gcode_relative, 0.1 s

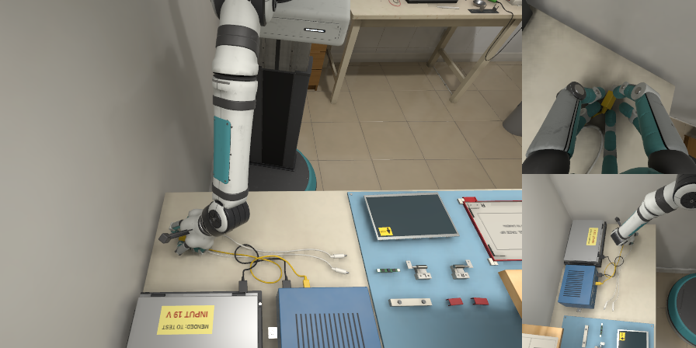R 660 -126 821, 2 -57 -82, -96 22 -18, 30, tips 0 -23 147, 23 -8 147, 15 20 147, -10 19 146, -20 -9 145. Base. Camera 878 130 1525, -55 -11 -82, -20 98 0

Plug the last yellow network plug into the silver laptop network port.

G91 G1 X0.1 Y0.4 Z-0.6 A0.0 B0.0 C0.0 S12.2
M100 (thumb) 0.0 3.7 0.0
M100 (index) -3.3 1.2 0.1
M100 (middle) -2.1 -3.0 0.1
M100 (ring) 2.2 -2.7 -0.1
M100 (little) 3.2 0.9 -0.1
